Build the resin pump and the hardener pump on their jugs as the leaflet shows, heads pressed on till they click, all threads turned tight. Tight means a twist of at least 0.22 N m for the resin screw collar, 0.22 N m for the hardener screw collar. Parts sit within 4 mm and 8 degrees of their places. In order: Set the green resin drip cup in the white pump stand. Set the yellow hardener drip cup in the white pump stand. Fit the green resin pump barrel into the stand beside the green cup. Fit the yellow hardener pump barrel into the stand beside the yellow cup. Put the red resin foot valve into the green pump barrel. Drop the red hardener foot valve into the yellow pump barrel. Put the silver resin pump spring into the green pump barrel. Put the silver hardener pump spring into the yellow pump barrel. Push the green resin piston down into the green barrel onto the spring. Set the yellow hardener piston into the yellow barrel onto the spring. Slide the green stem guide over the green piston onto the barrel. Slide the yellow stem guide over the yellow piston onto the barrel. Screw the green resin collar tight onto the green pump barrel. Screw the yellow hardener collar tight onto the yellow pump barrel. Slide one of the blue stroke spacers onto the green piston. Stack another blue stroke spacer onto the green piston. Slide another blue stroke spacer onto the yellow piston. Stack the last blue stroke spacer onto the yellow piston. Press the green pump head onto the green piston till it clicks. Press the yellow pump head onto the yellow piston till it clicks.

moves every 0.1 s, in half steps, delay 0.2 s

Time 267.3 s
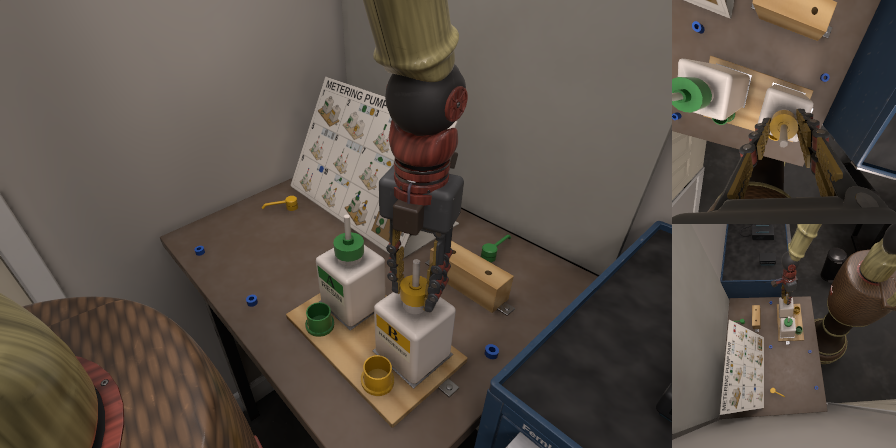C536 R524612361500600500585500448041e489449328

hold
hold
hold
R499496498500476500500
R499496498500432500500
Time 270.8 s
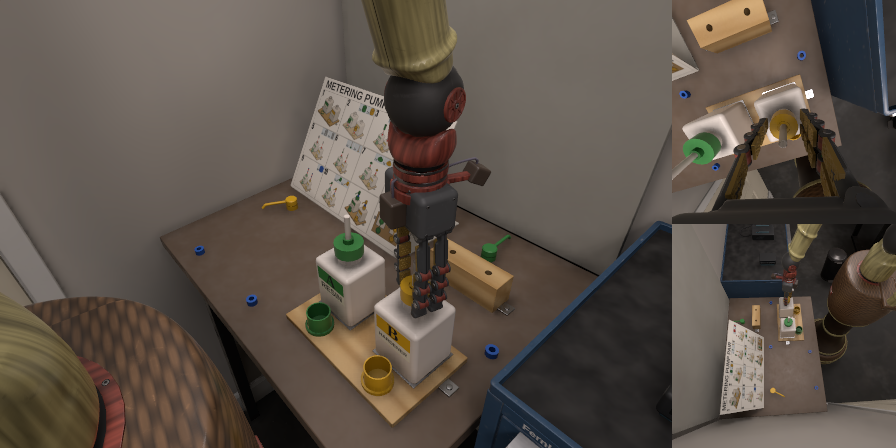C536 R523613361500600500542500409052e489449329

R499498498502502499486
hold
hold
hold
hold
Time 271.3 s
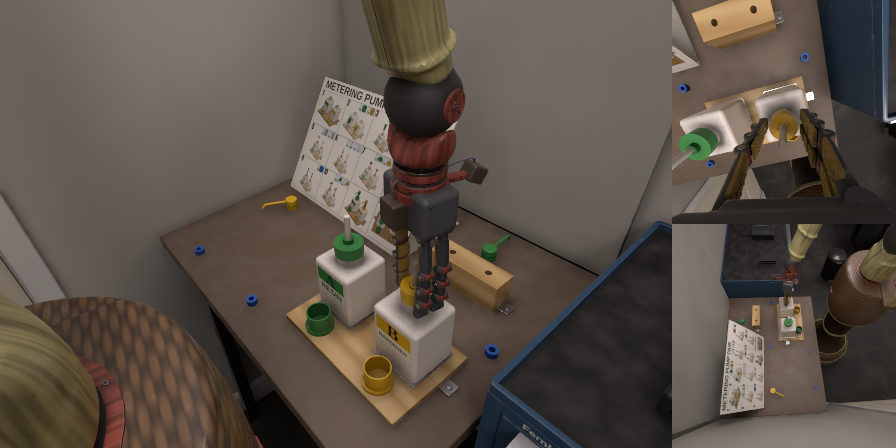C536 R523613361501600500543500410051e489449329

hold
hold
hold
R500496496500524500495
R500496496500568500500
R500496496500602500500
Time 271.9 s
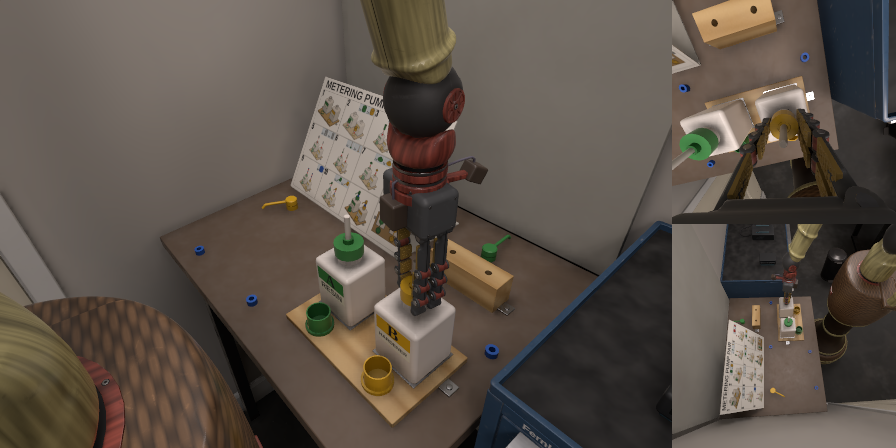C536 R523613361501600500542500409041e489449329

R500496496500616500500
R500496496501618502500
R500496496500620500500
R500496496500620500500
R500496496500618500500
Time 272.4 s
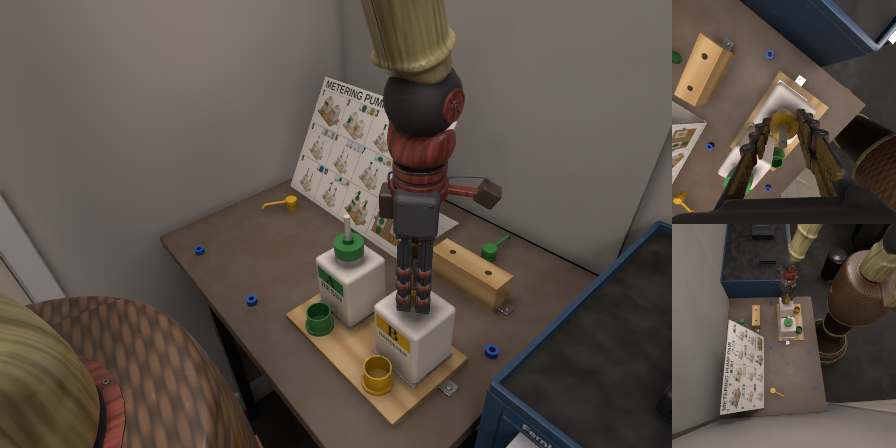C536 R523613361500600500457500410041e489449329

R500496496500618500500
R500496496500618500500
R498496494500620500500
R497496495500620500500
R497496495500620500500
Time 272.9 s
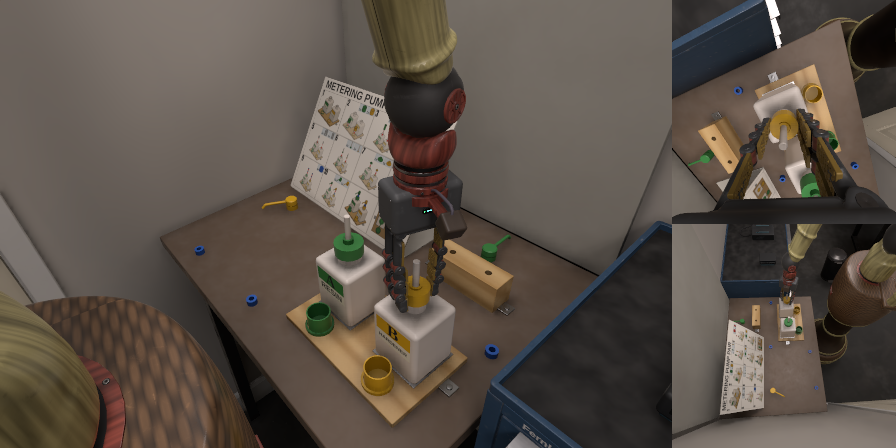C536 R524613361500600500401500489041e489449329

R497496495500618500500
R497496495500618500500
R497496495500618500500
R497496495500620500500
R497496495500620500500
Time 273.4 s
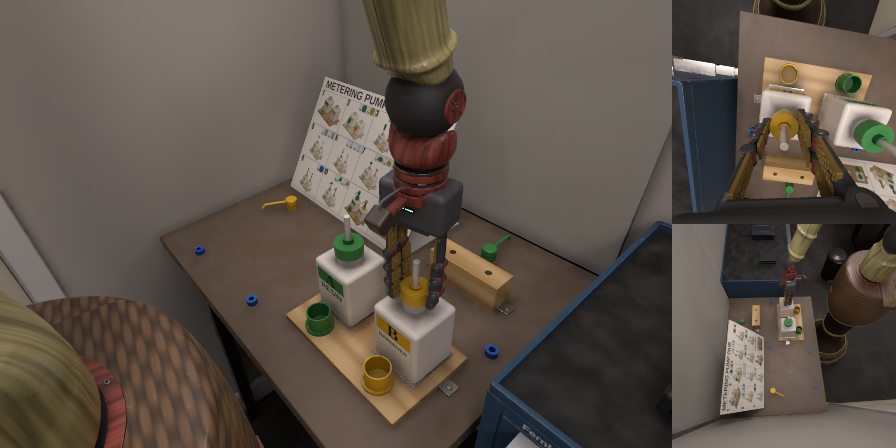C536 R524613361500600500439500579041e489449329

R498496497500618500500
R498496497500618500500
R498496497500618500500
R498496497500618500500
R498496497500618500500
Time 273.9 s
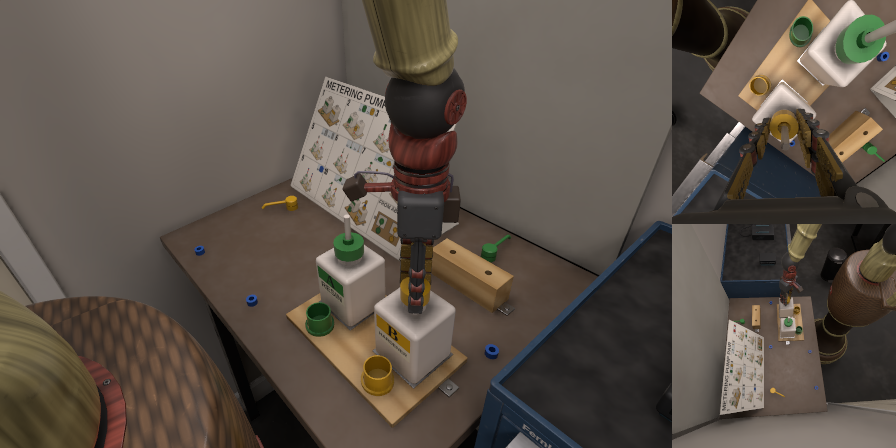C536 R524613361500600500536500593041e489450329

R498496497500618500500
R498496497500618500500
R498496497500618500500
R498496497500618500500
R498496497500618500500
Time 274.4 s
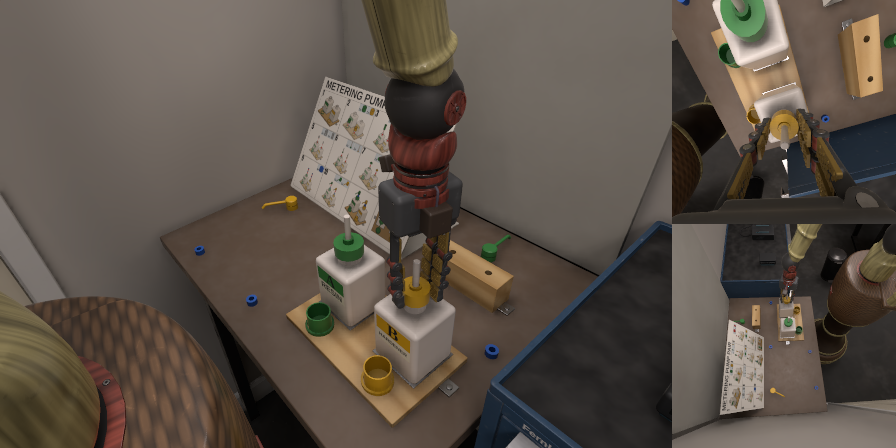C536 R523613361500600500598500518041e489450329

R498496497500594500500
R498496497500550500500
hold
hold
hold
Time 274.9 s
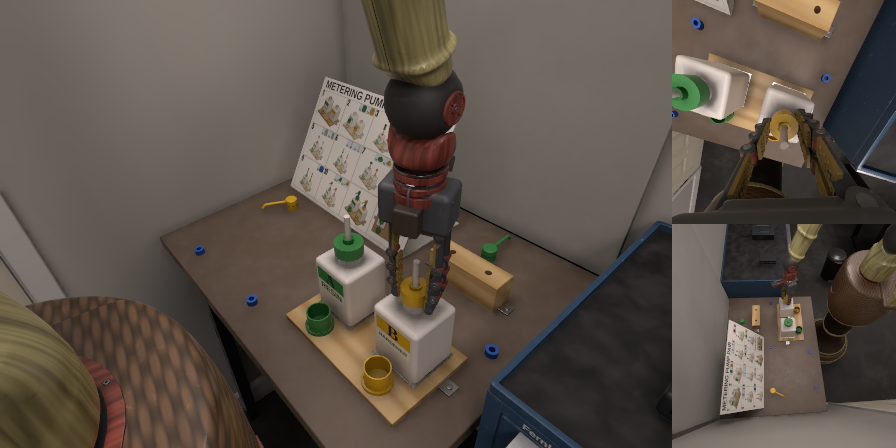C536 R523614361500600500585500448041e489450329

R498496497500500500511
hold
hold
hold
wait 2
R502498499500476500500
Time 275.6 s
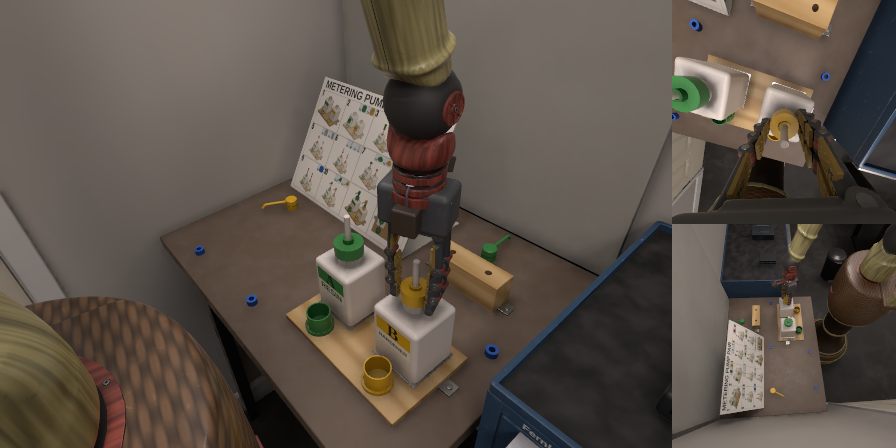C536 R523613361500600500585500448051e489450329

R501498497500432500500
R501496497500398500500
R498496497500384500500
R498496497500382500500
R498496497500382500500
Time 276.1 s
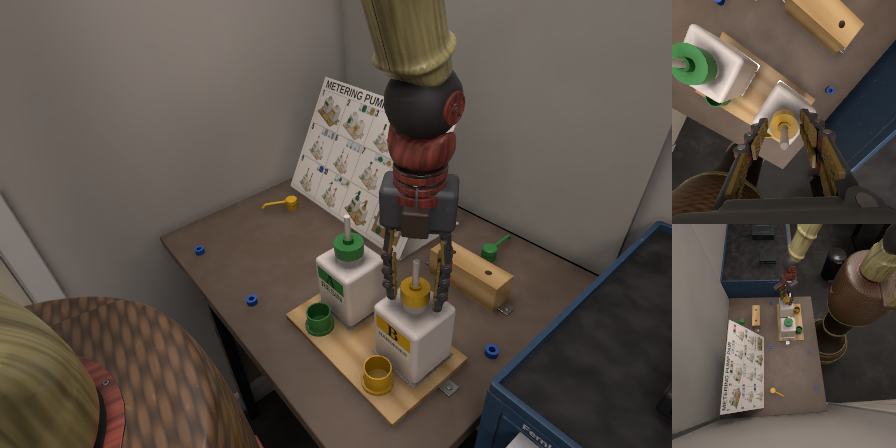C536 R523613361500600500600500494052e489450329

R501496497500382500500
R501496497500382500500
R501498497501382502500
R499498498501384502500
R498498497500384500500
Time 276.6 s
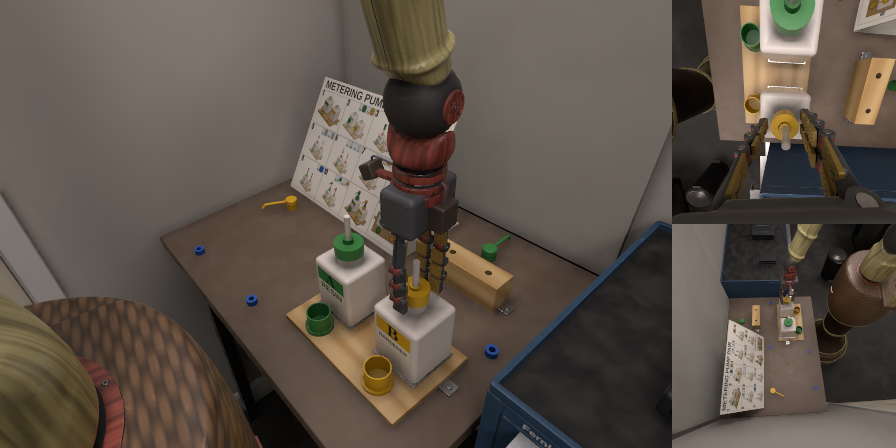C536 R523613361501600500557500582052e489450329

R498496497500382500500
R498496497500382500500
R501496497500382500500
R501498497502382499500
R501496497502382499500
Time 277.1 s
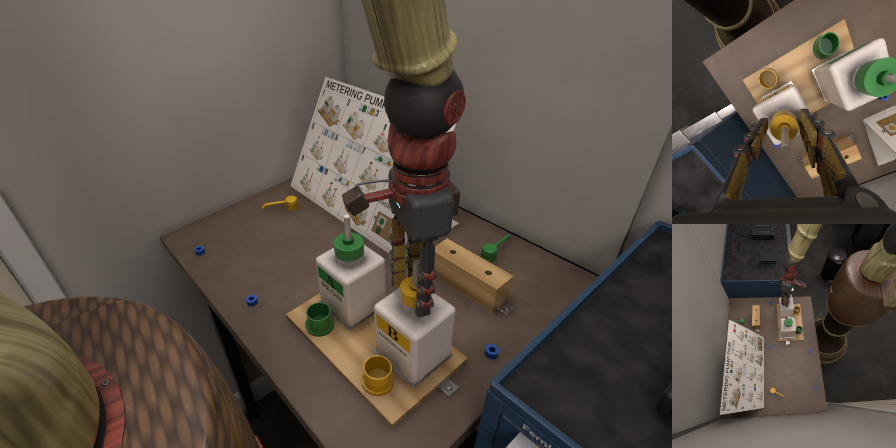C536 R523613361500600500460500592052e489450329

R498496497500384500500
R498496497500382500500
R499498498500382500500
R501498497500382500500
R501496497500384500500
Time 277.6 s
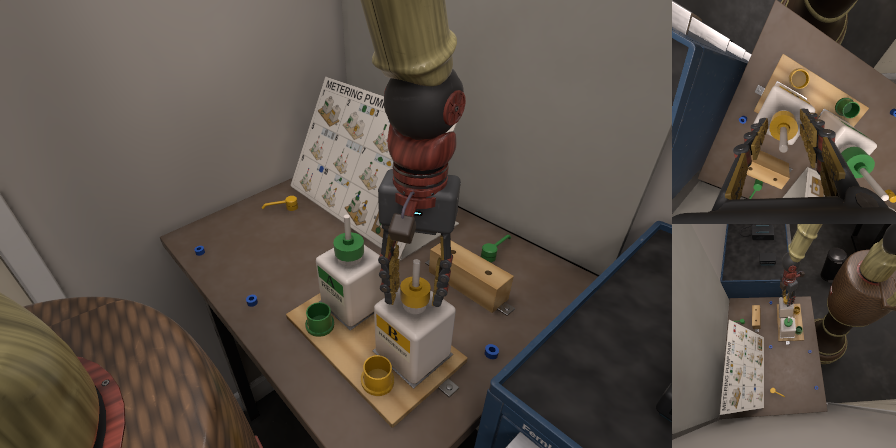C536 R523613361500600500401500514052e489450329

R499496498500384500500
R499496498502382499500
R498498497502382499500
R500496496500382500500
R498496497500382500500
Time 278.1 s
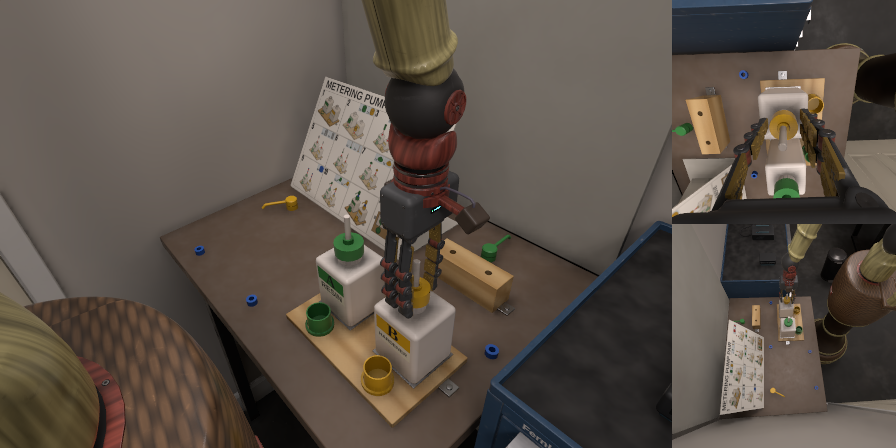C536 R523613361500600500436500423052e489450329

R499496498500382500500
R499498498500384500500
R501496497500408500500
R499496498500450500500
hold
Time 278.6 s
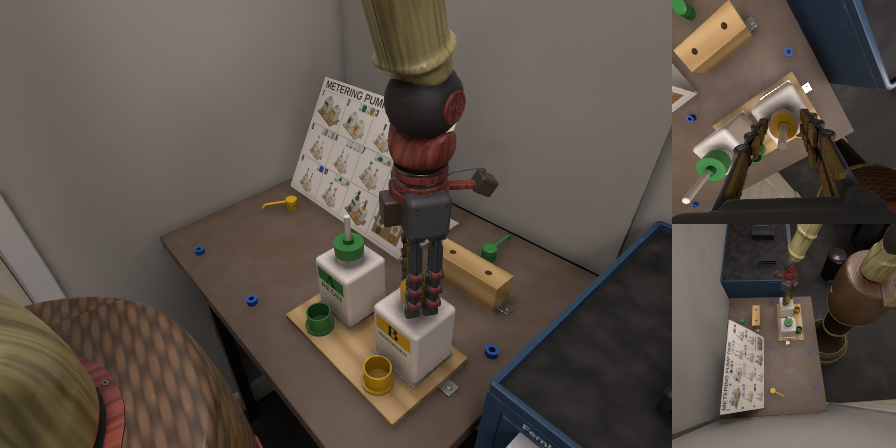C536 R523613361500600500531500405052e489450329

R498498497
R500498496502500499486
hold
hold
hold
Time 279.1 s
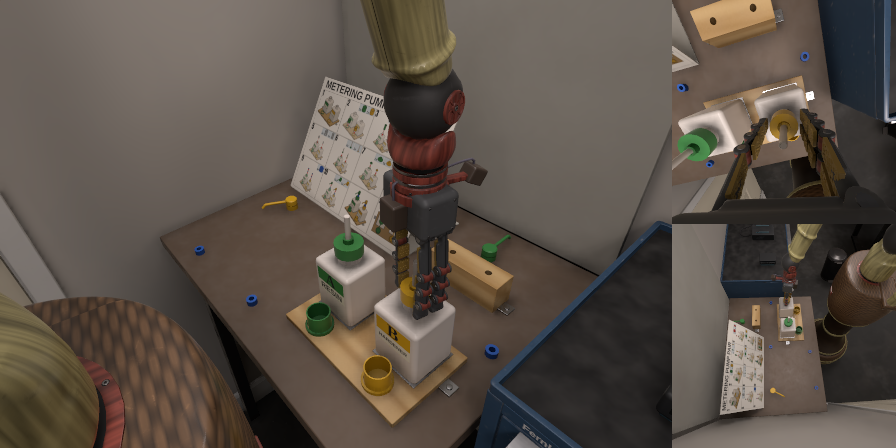C536 R523614361501600500543500410052e489450329

R499496498
hold
hold
hold
R500496496500526500500
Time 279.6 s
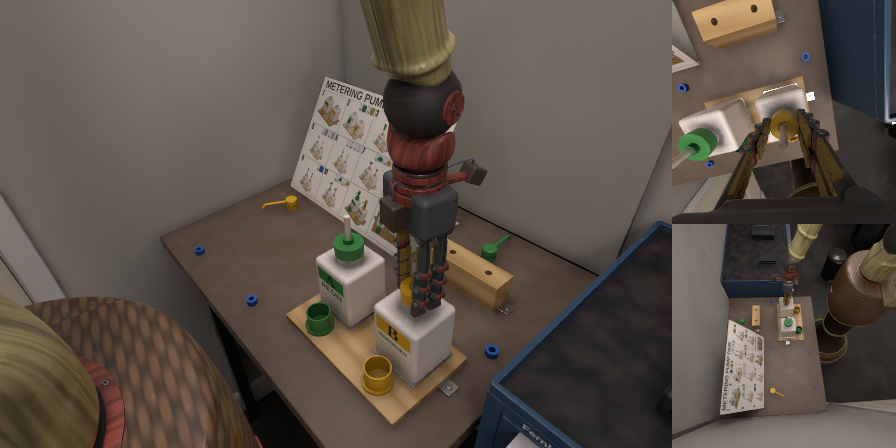C536 R523613361501600500543500410041e489450329

R500496496500568500496
R500496496500604500500
R500496496500616500500
R500496496500618500500
R500496496500618500500
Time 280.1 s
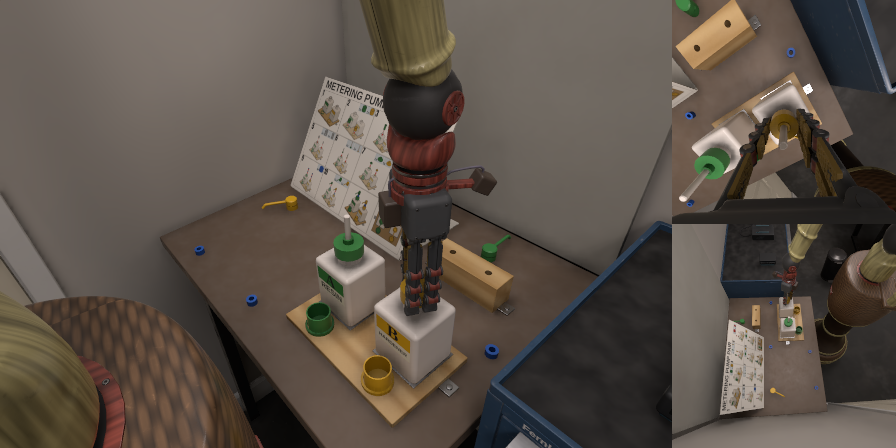C536 R523614361501600500495500400041e489450329

R500496496500620500500
R500496496500620500500
R498496494500620500500
R498496494500618500500
R498496494500618500500
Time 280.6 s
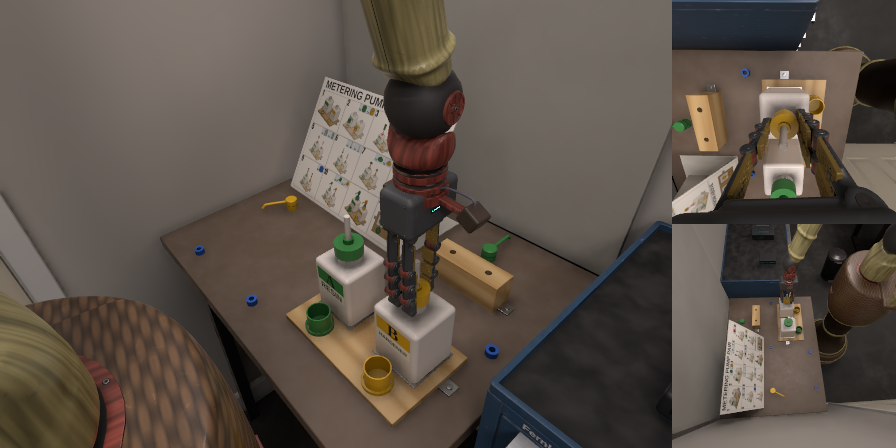C536 R523614361500600500413500451041e489450329

R498496494500620500500
R497496495500620500500
R497496495500620500500
R497498495500618500500
R497498495500618500500
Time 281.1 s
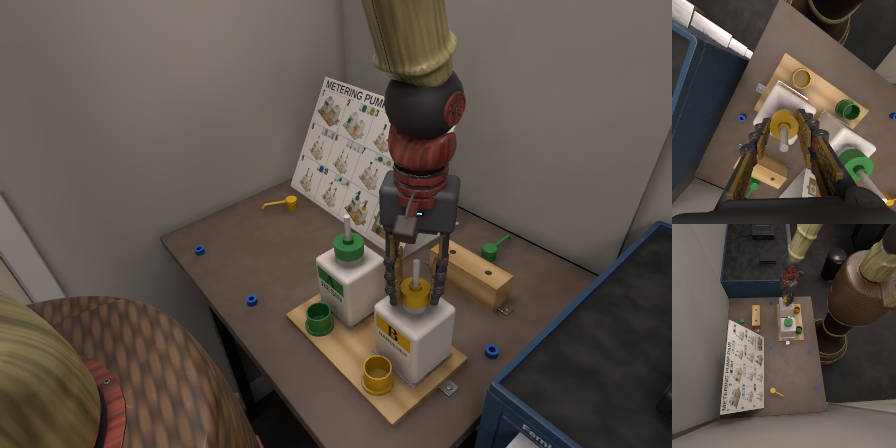C536 R524614361500600500413500549041e489450329

R497496495500618500500
R497496495500620500500
R498496497500620500500
R498496497500620500500
R498496497500618500500
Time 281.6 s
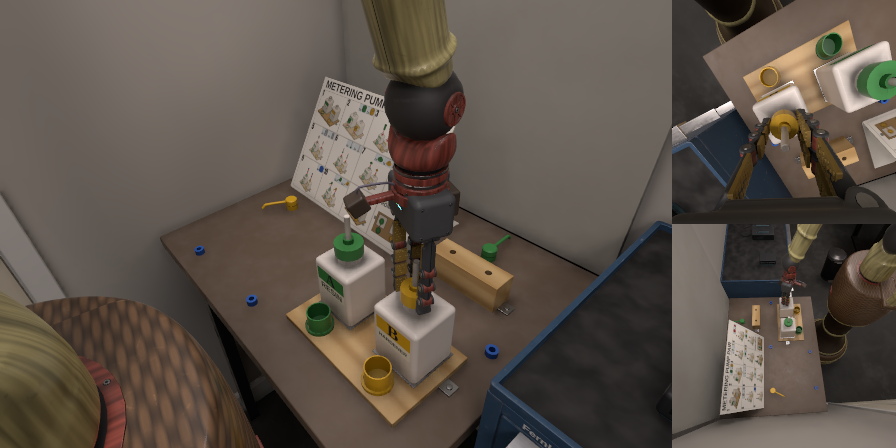C536 R524614361501600500496500600041e489450329

R498496497500618500500
R498496497500618500500
R498496497500618500500
R498496497500616500500
R498496497500618500500
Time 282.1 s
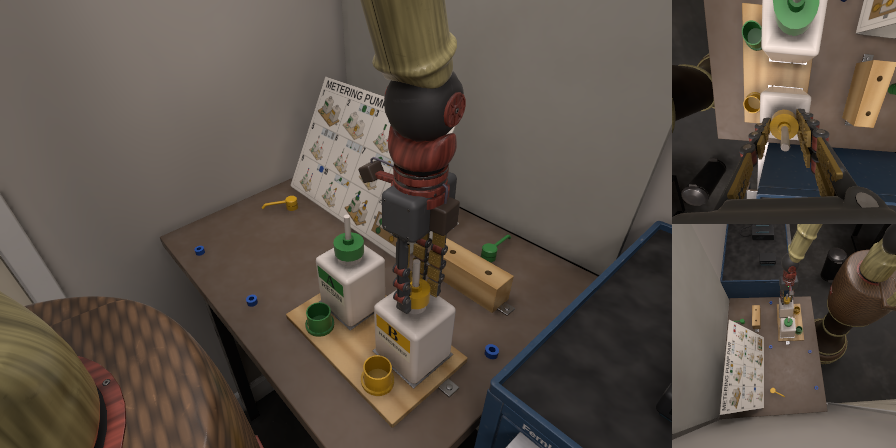C536 R523614361500600500583500556041e489450329

R498496497500618500500
R498496497500618500500
R498496497500592500500
R498496497500550500500
hold
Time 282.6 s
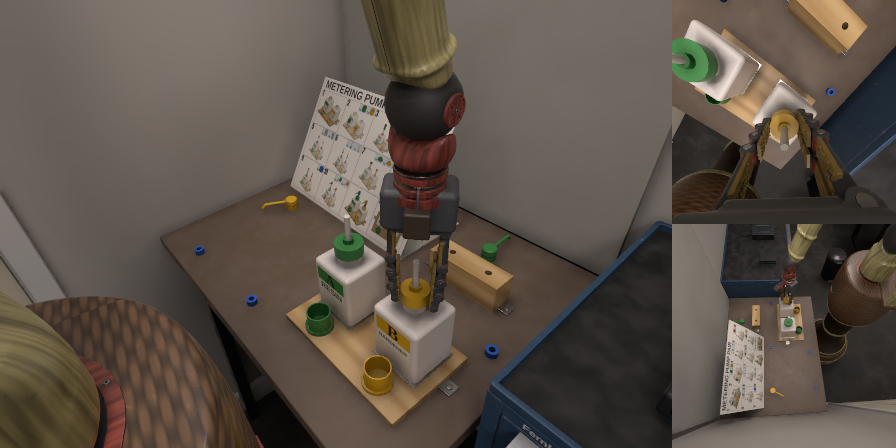C536 R523614361500600500589500454041e489450329

hold
hold
R500496496500500500511
hold
hold
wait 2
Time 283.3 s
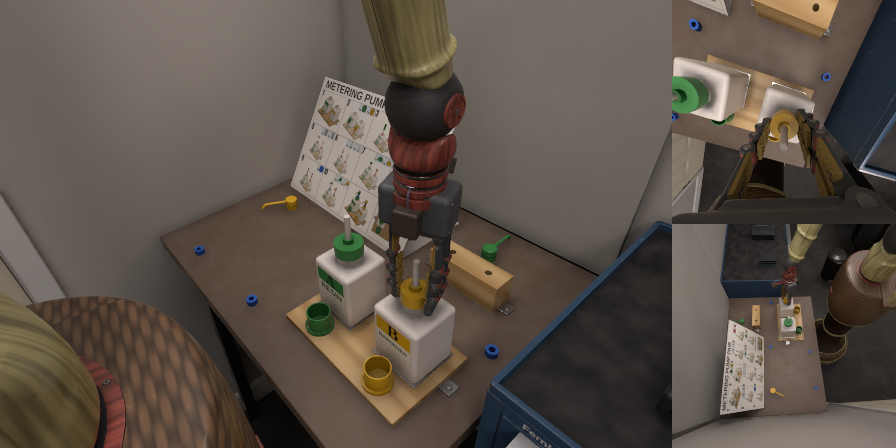C536 R523614361500600500585500448041e489450329

hold
hold
hold
R499498498500476500500
R499496498502434499500
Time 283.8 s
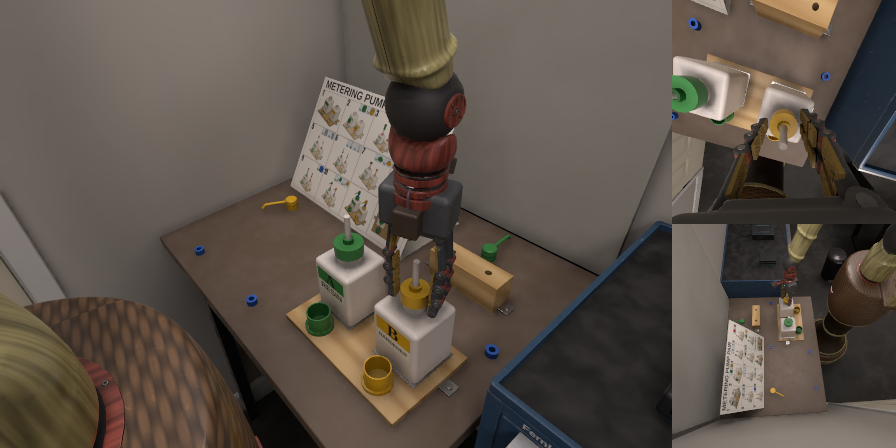C536 R523614361500600500585500448052e489450329

R499496498502402499500
R499496498500390500500
R498498497500386500500
R501498497500386500500
R500496496500386500500
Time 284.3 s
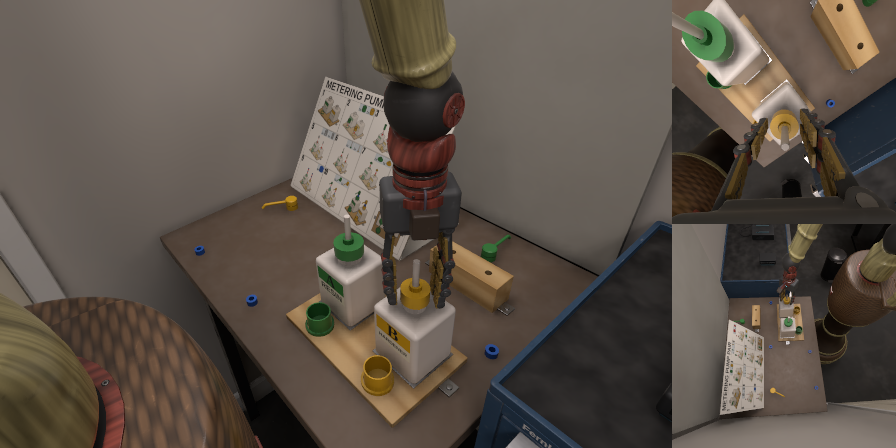C536 R523614361500600500598500522052e489450329

R500496496500388500500
R498496497500388500500
R499498498500386500500
R499496498500386500500
R501496497500386500500
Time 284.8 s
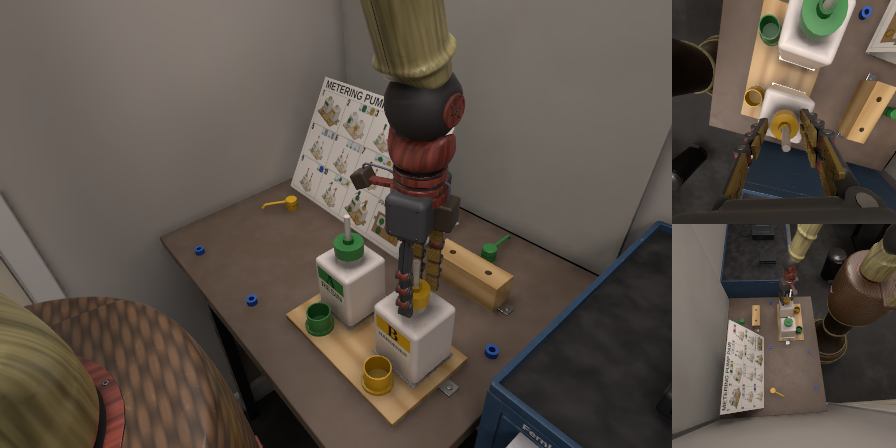C536 R523614361500600500536500593052e489450329

R500496496500388500500
R498498497500388500500
R499498498500386500500
R499496498500386500500
R501496497500386500500
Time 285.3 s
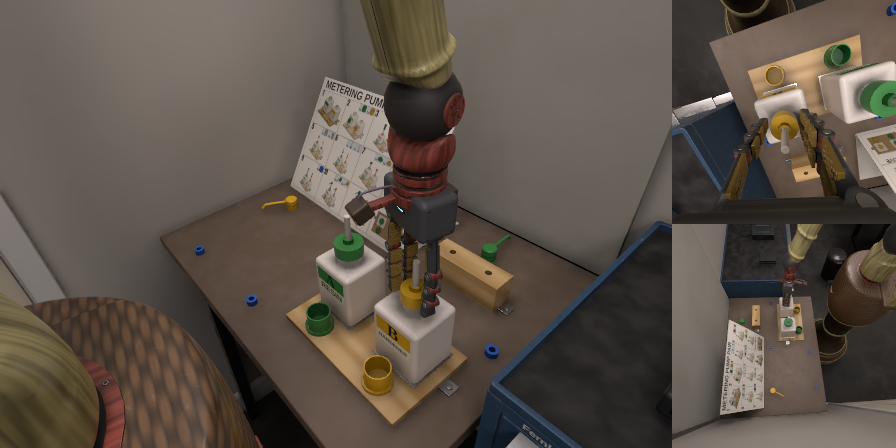C536 R523614361500600500442500582052e489450329

R500496496500388500500
R498498497500388500500
R499496498500386500500
R499496498500410500500
R501496497500452500500
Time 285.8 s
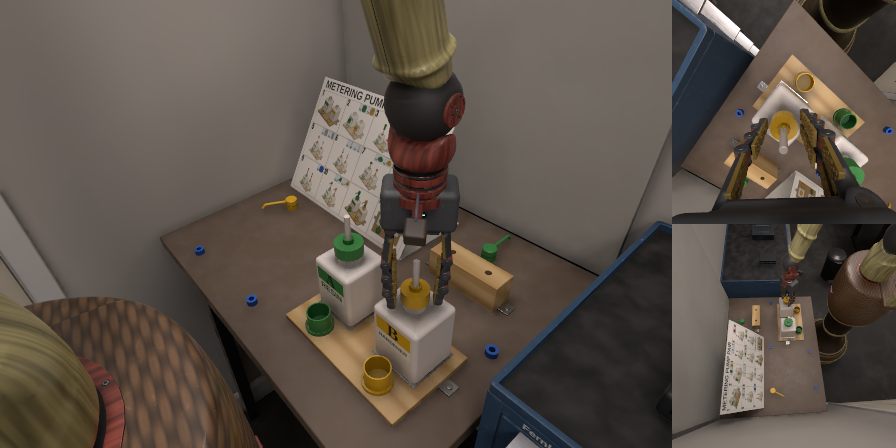C536 R523614361500600500400500497052e489450329

hold
hold
R499498498502500499480
hold
hold
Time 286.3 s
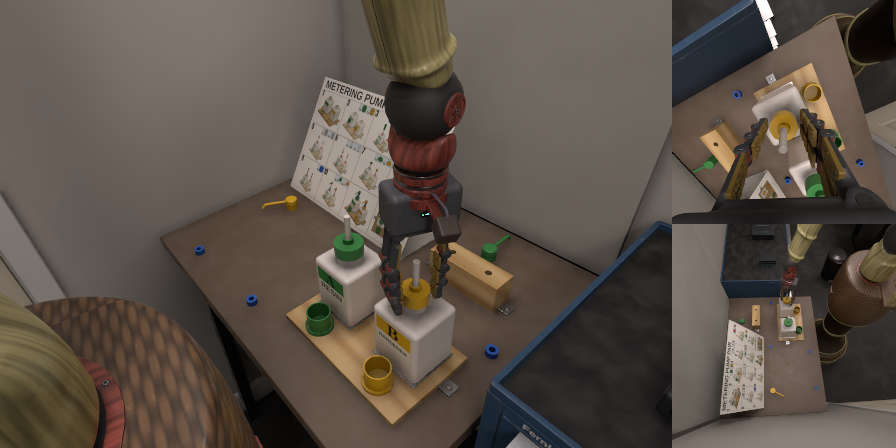C536 R524614361500600500403500476052e489450329

hold
hold
hold
hold
hold
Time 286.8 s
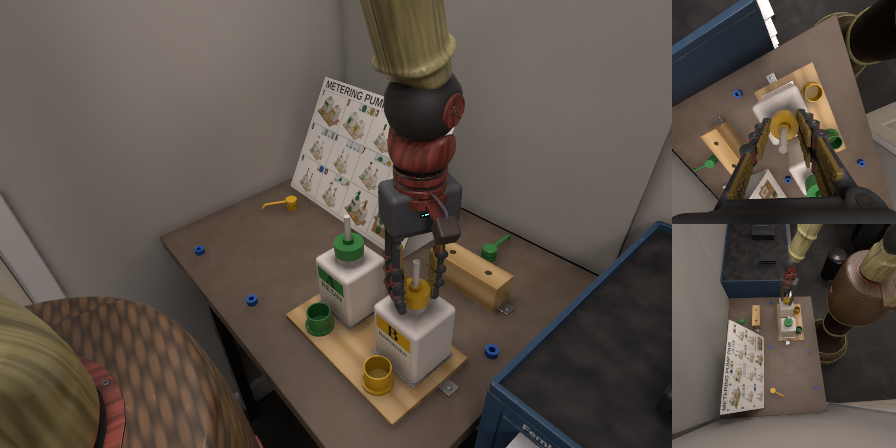C536 R524614361501600500403501476041e489450329

R498496497500524500500
R498496497501568502500
R498496497501602502500
R498496497501616502500
R498496497501618502500
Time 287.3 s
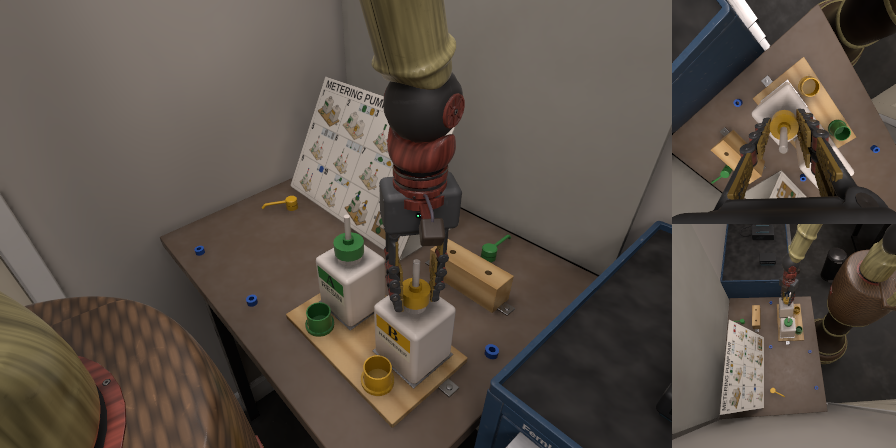C536 R524614361501600500401501515041e489450329

R498496497501618502500
R498496497501618502500
R498496497501618502500
R498496497501618502500
R498496497501618502500
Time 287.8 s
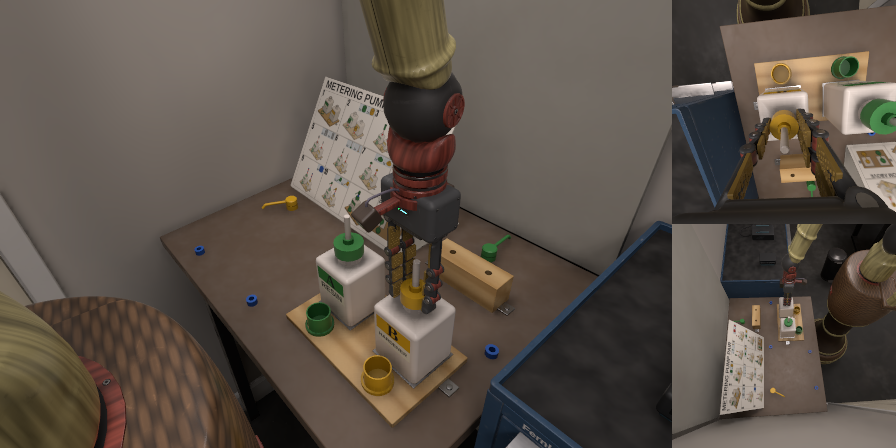C536 R524614361501600500461501592041e489450329

R498496497501618502500
R498496497502618499500
R498496497502618499500
R498496497502618499500
R498496497502594499500
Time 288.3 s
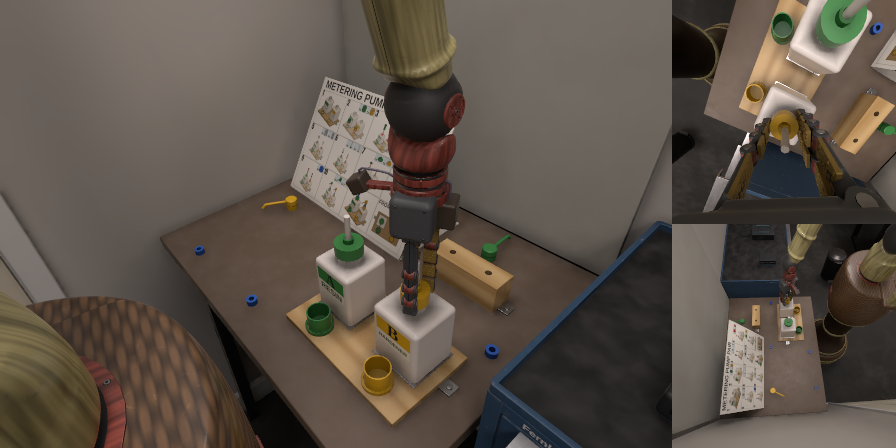C536 R523614361500600500557500582041e489450329

R498496497502550499500
hold
hold
R498496497502532499500
R498496497502560499500
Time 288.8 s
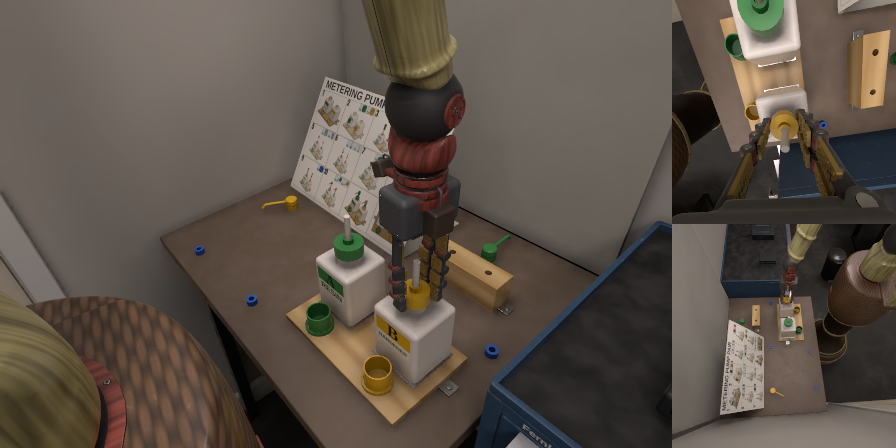C536 R523615361500600500586500551041e489451329

R500496496502552499500
R500496496502524499500
hold
hold
R499496494499504498514
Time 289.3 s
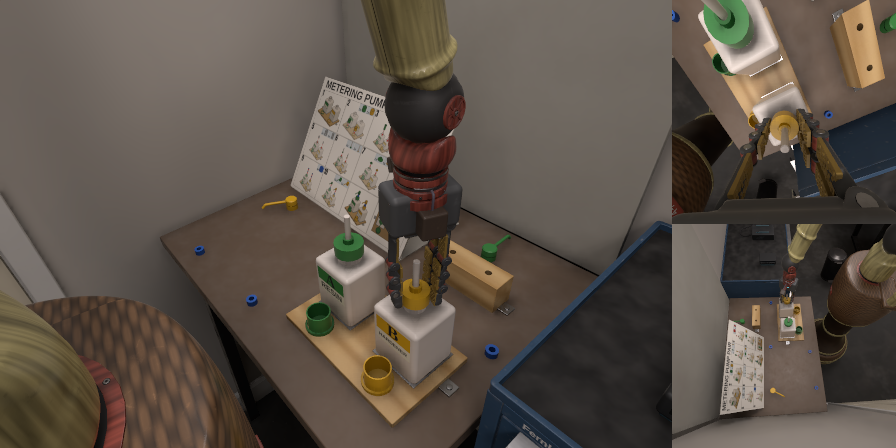C536 R523615361500600501597500525040e489450329

hold
hold
R498496494500504500500
hold
hold
hold
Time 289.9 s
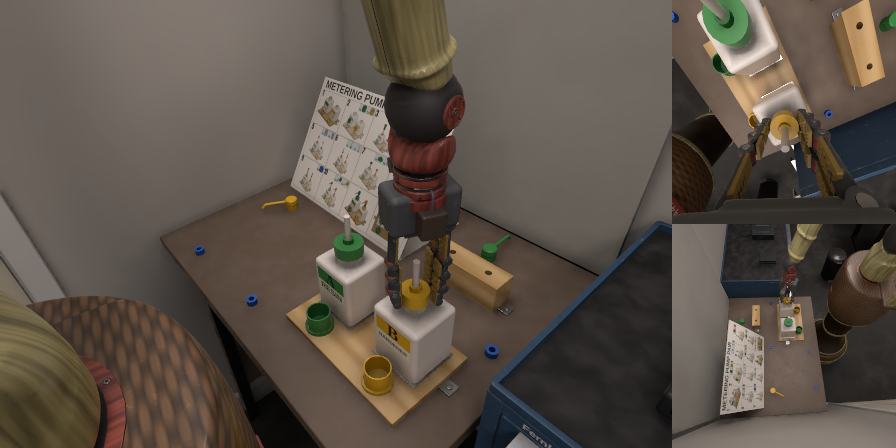C536 R523614361500600500597500524049e489450329

hold
hold
hold
R501478497
R500460500500498500484
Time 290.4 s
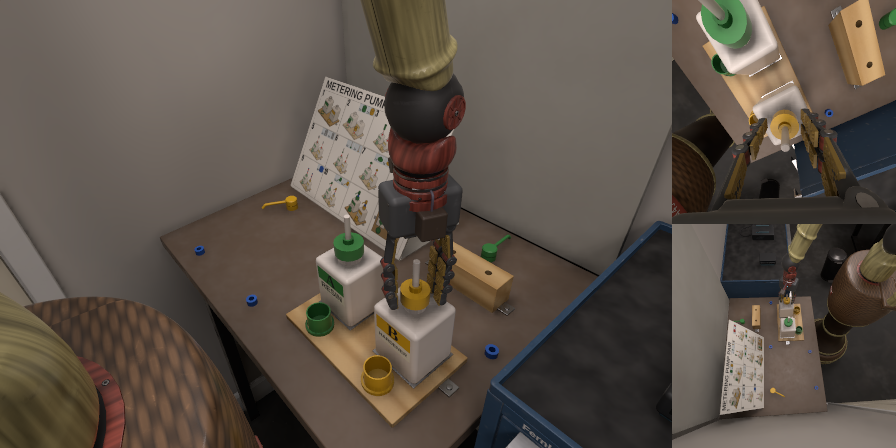C536 R523614361500600500597500523055e489450329

R503446519500490500500
R503452543500476500500
R506472574500454500500
R504498589500436500500
R502518593500426500500
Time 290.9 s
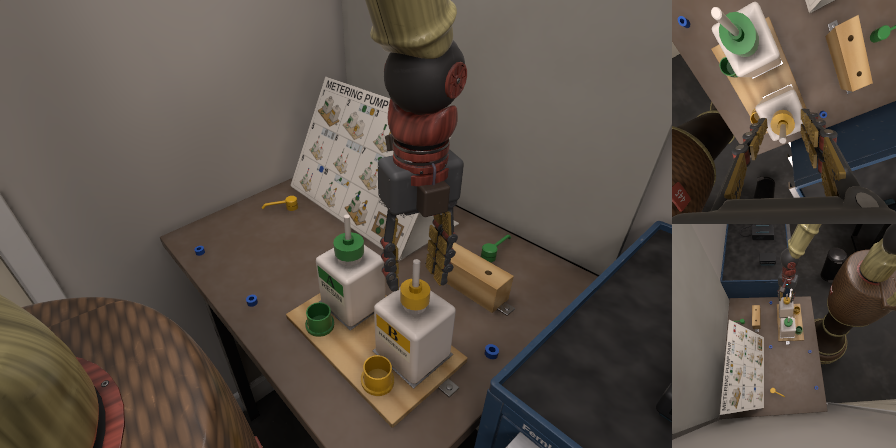C536 R524605367500600500594500534054e485446330

R498522587502424499500
R491520579503424501500
R485520573503424501500
R484520572503424501500
R481522571502424499500
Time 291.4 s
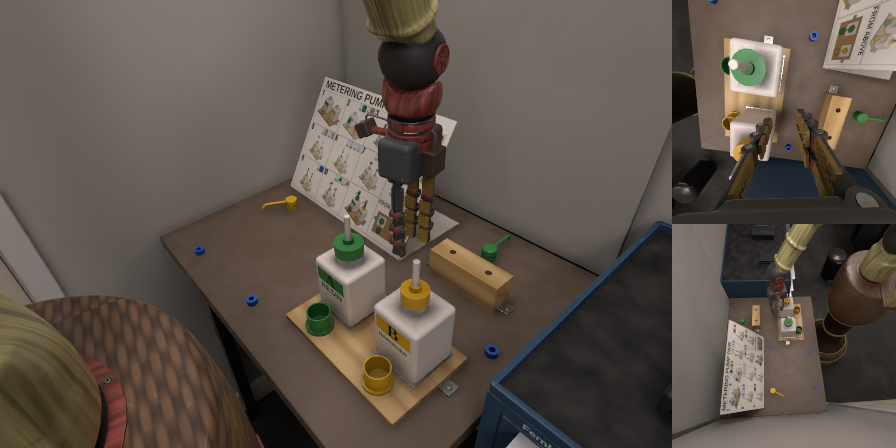C536 R524610389500600499555500583039e486455343

R478522573502424499500
R472526572500422500500
R468530570501422502500
R465536569503424501500
R460546568503426501500
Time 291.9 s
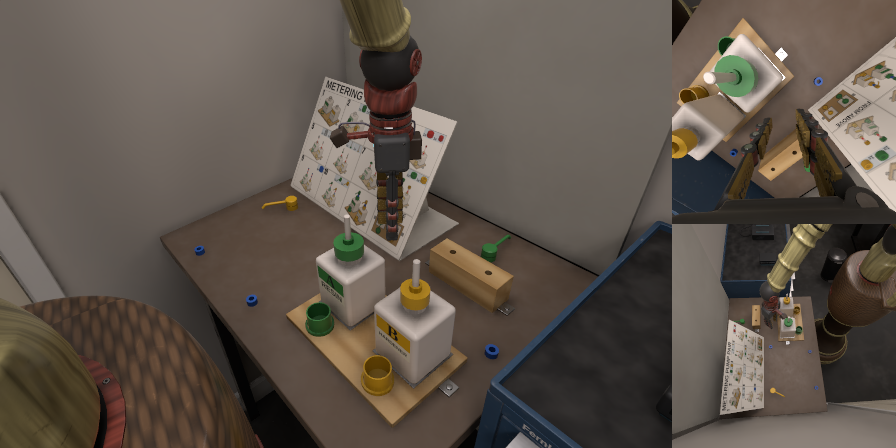C536 R517618410500600499484501599039e483465355

R457556567503430501500
R460568556503448501500
R468574544502472499500
R479564523
R489544509
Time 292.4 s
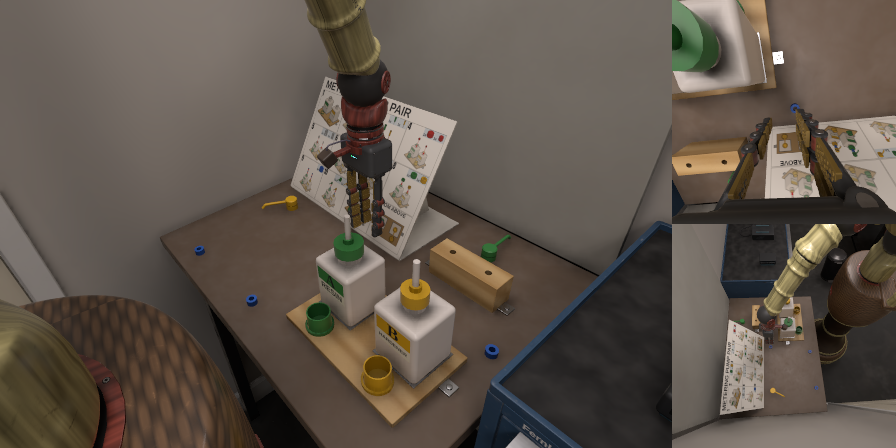C536 R509631425500600499440500580039e479481368

R497520499
R500506496503500501500
R501496497
hold
hold
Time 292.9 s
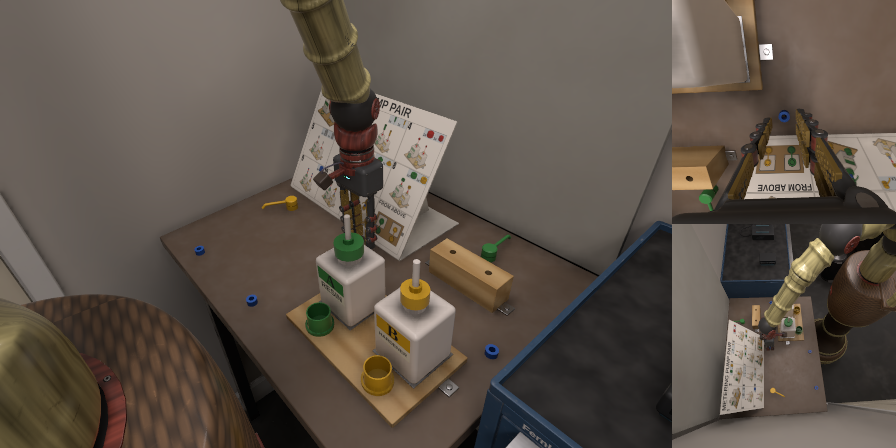C536 R507640428500600500438500579039e479486370

hold
R498508497
R498520497
R498530497
R499528498500500500477
R499522498
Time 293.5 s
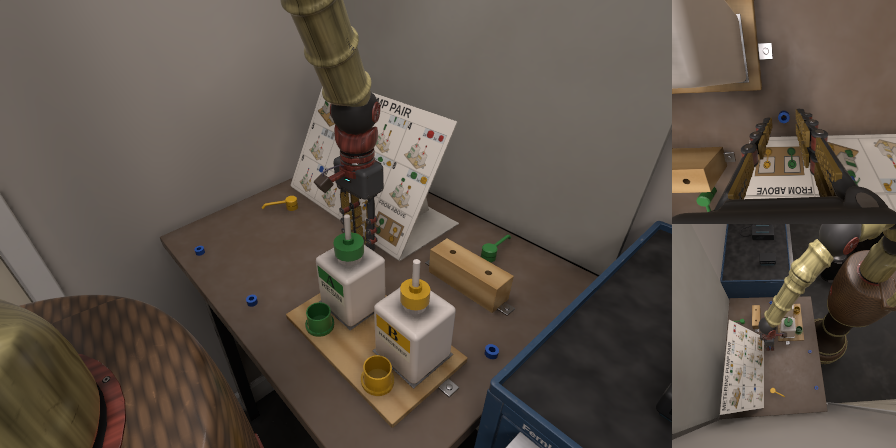C536 R506643428500600500438500579039e480489371

R500516496
R500508496
hold
hold
hold
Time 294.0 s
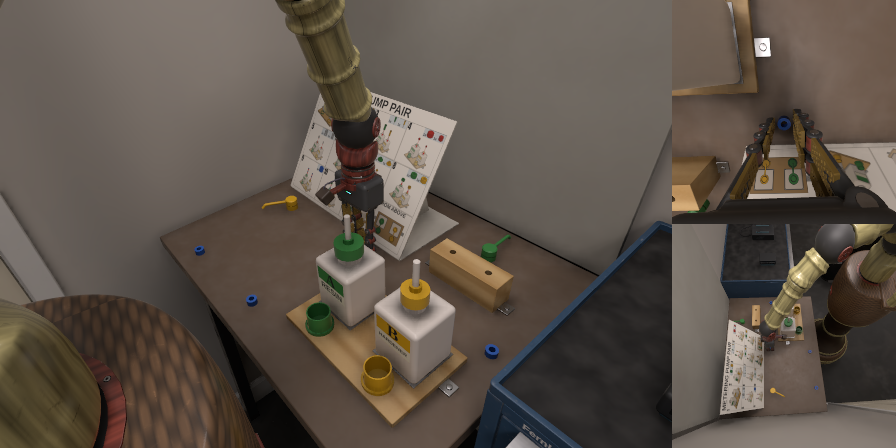C536 R507648428500600500438500579021e480493372

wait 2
R498476497
R498452497
R498420494
R498404485
R496392474
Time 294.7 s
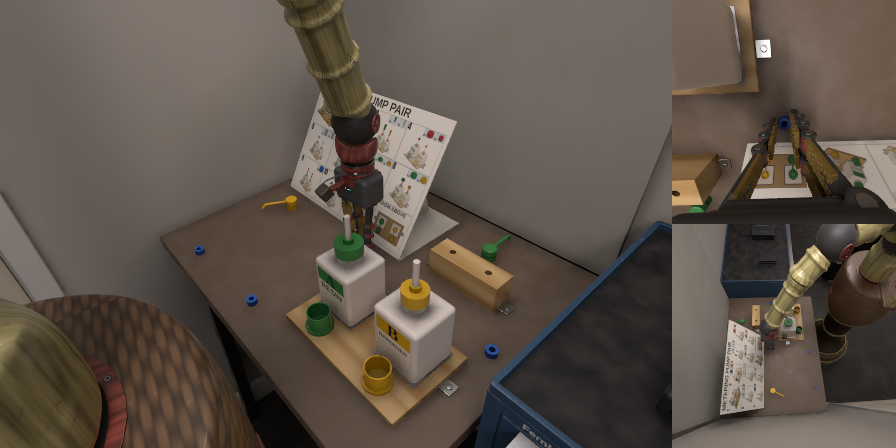C536 R506643428500600500438500579019e479486370

R494390464
R494394452
R494398445
R492404434
R490408428
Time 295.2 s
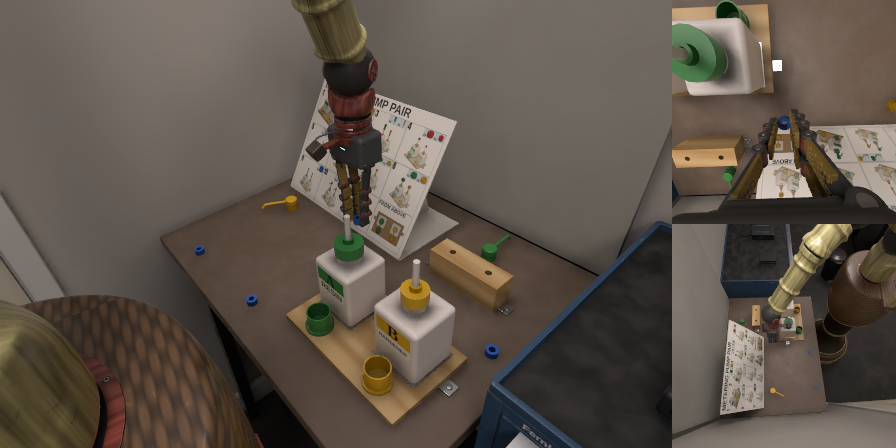C536 R505617420501600501438500579019e475463358

R488414420
R487418419
R488424420
R491432425
R493458440
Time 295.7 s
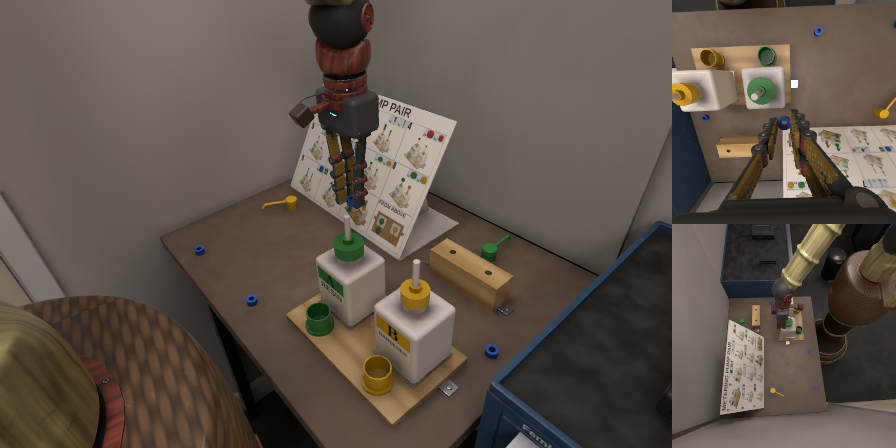C536 R503596402501600501438499579019e470444340

R493484459
R496500479
R499500491
hold
hold
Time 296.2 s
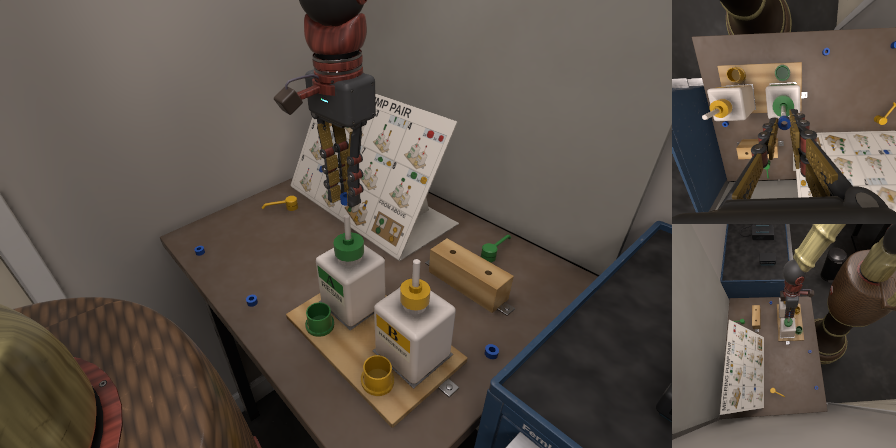C536 R501589392500600500438500579019e468439334

hold
hold
R497512495
R494526494
R494530494
